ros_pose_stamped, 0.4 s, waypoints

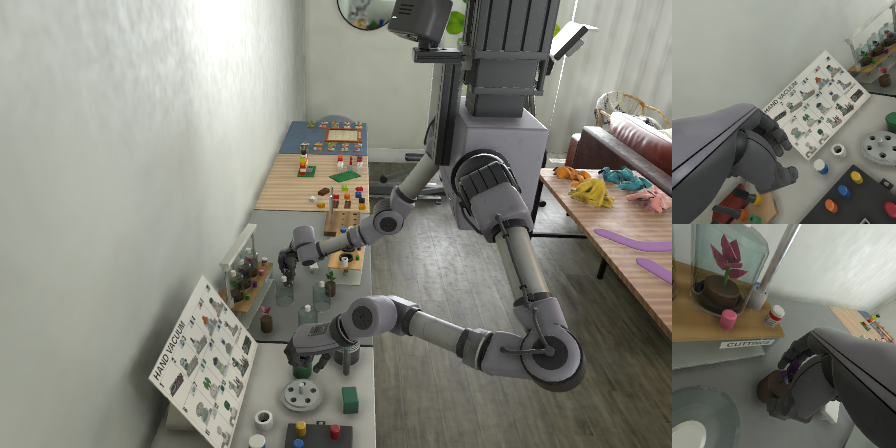R 551 -409 54, 0 0 -100, 57 -82 -1, 43, tips 15 18 125, 23 75 125, 5 76 125, -11 40 67, -27 38 60. L 399 350 323, 17 -5 -99, -95 25 -17, 23, tips 15 -28 124, 22 -66 125, 5 -66 125, -11 -40 66, -27 -38 60. Base. Camera 310 1169 1092, 4 -89 -46, -100 -5 1
right_pose: {position: {x: 0.5506, y: -0.4086, z: 0.0543}, orientation: {x: -0.954, y: -0.300, z: 0.001, w: 0.003}}
right_gripper: {position: 0.0433}
right_thumb: {thumb_x: 0.0149, thumb_y: 0.0175, thumb_z: 0.1246}
right_index: {index_x: 0.0231, index_y: 0.0755, index_z: 0.1254}
right_middle: {middle_x: 0.0050, middle_y: 0.0762, middle_z: 0.1252}
right_ring: {ring_x: -0.0113, ring_y: 0.0399, ring_z: 0.0666}
right_little: {little_x: -0.0270, little_y: 0.0376, little_z: 0.0595}
left_pose: {position: {x: 0.3993, y: 0.3504, z: 0.3226}, orientation: {x: -0.608, y: 0.789, z: -0.069, w: 0.052}}
left_gripper: {position: 0.0235}
left_thumb: {thumb_x: 0.0151, thumb_y: -0.0276, thumb_z: 0.1242}
left_index: {index_x: 0.0222, index_y: -0.0661, index_z: 0.1251}
left_middle: {middle_x: 0.0050, middle_y: -0.0661, middle_z: 0.1254}
left_ring: {ring_x: -0.0113, ring_y: -0.0400, ring_z: 0.0659}
left_little: {little_x: -0.0270, little_y: -0.0376, little_z: 0.0597}
base: {forward: 0.0000, left: 0.0000, turn_left: 0.000}

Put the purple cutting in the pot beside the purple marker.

right_pose: {position: {x: 0.5504, y: -0.4076, z: 0.0483}, orientation: {x: -0.954, y: -0.300, z: 0.000, w: 0.002}}
right_gripper: {position: 0.0195}
right_thumb: {thumb_x: 0.0148, thumb_y: 0.0235, thumb_z: 0.1242}
right_index: {index_x: 0.0231, index_y: 0.0708, index_z: 0.1254}
right_middle: {middle_x: 0.0050, middle_y: 0.0672, middle_z: 0.1252}
right_ring: {ring_x: -0.0113, ring_y: 0.0402, ring_z: 0.0670}
right_little: {little_x: -0.0271, little_y: 0.0380, little_z: 0.0598}
left_pose: {position: {x: 0.3995, y: 0.3501, z: 0.3225}, orientation: {x: -0.608, y: 0.790, z: -0.069, w: 0.052}}
left_gripper: {position: 0.0236}
left_thumb: {thumb_x: 0.0151, thumb_y: -0.0279, thumb_z: 0.1242}
left_index: {index_x: 0.0218, index_y: -0.0653, index_z: 0.1251}
left_middle: {middle_x: 0.0050, middle_y: -0.0659, middle_z: 0.1254}
left_ring: {ring_x: -0.0113, ring_y: -0.0400, ring_z: 0.0660}
left_little: {little_x: -0.0271, little_y: -0.0375, little_z: 0.0598}
